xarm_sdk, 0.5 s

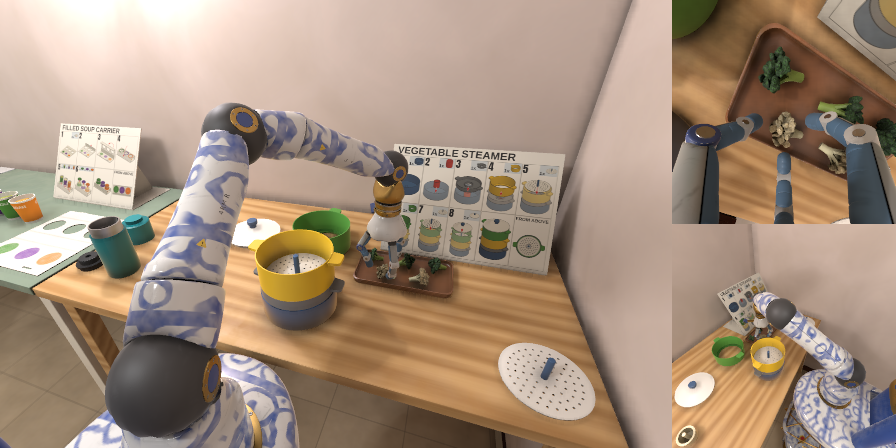R 554 -151 41, -1 1 -100, 2 -100 -1, 56, tips 0 -36 146, 31 18 146, -31 18 146. Base. Camera -88 -261 540, 81 29 -51, 32 -95 -3
arm.set_servo_cartesian([554.0, -151.4, 40.8, -179.6, 0.8, 1.2])
arm.set_gripper_position(334)
arm.move_thumb(0.0, -35.7, 146.3)
arm.move_index(31.3, 17.9, 146.5)
arm.move_middle(-31.1, 18.1, 146.5)
base.move(0.0, 0.0, 0.0)

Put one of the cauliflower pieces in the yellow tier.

arm.set_servo_cartesian([554.4, -151.5, 30.9, -179.8, 0.3, 1.7])
arm.set_gripper_position(116)
arm.move_thumb(0.0, -19.3, 146.2)
arm.move_index(16.2, 9.1, 145.9)
arm.move_middle(-18.2, 10.4, 145.9)
base.move(0.0, 0.2, 0.0)
